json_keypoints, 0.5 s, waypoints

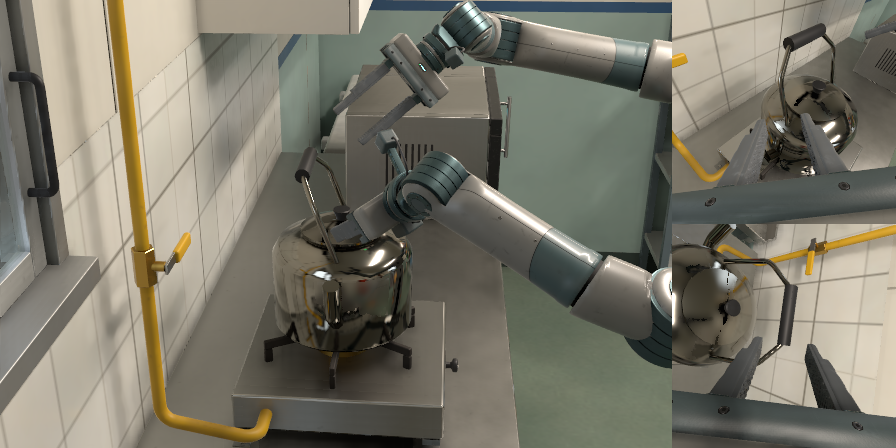R 751 100 1334, 74 33 -59, 62 0 78, 58. L 728 334 1247, 49 -68 -54, -68 -69 25, 46. Camera 596 1648 1845, 11 -90 -41, -99 -11 -1
{"right": {"points": [662.4, 60.5, 1404.8, 726.8, 99.5, 1303.6, 775.3, 99.7, 1364.4]}, "left": {"points": [669.6, 415.8, 1311.9, 706.1, 311.3, 1254.9, 750.8, 356.7, 1238.3]}}

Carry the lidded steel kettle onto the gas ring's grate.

{"right": {"points": [662.5, 57.6, 1405.1, 726.9, 96.5, 1303.8, 775.4, 96.7, 1364.6]}, "left": {"points": [670.3, 413.2, 1311.6, 706.8, 308.8, 1254.7, 751.4, 354.1, 1238.1]}}
